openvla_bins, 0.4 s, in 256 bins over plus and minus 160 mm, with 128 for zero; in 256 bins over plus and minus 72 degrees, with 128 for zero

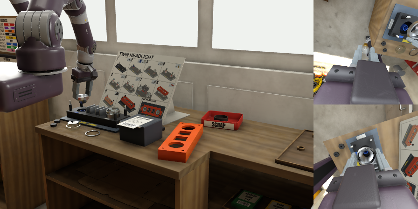R -327 -44 1504, -18 88 45, 67 -22 71, 57. L -506 -103 1512, 2 96 28, 84 14 -52, 24. Base. Camera 470, -1 -96 -27

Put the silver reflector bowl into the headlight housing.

126 146 130 128 128 128 127 128 128 128 128 128 128 60 128 128 128
